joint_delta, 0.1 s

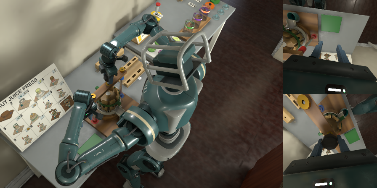R joints 103 10 -86 101 -76 94 -156, 363 35 321, 1 0 -100, -93 37 -1, 46. L joints 105 79 -90 139 -78 97 -126, 291 280 285, 1 0 -100, 12 99 0, 46. Torso joints 455. Base. Camera -175 659 1395, 26 -50 -82, -80 -59 11

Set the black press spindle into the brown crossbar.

R496501491505493490501488 L499500499500498499500500 B500500500
